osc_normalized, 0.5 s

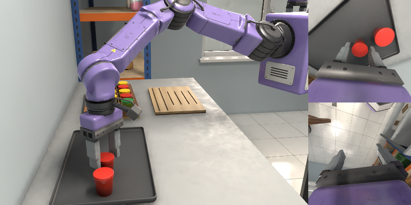R 383 -398 301, 0 0 -100, 0 100 0, 94. L 66 787 55, -1 0 -100, -39 92 0, 56. Base. Camera -525 1014 425, 79 -50 -35, -53 -85 -1

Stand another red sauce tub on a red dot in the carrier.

[0.000, 0.000, 0.000, 0.000, 0.000, 0.000, -1.00, -0.001, -0.002, 0.117, 0.000, 0.000, 0.000, 0.11, 0.000, 0.000, 0.000]
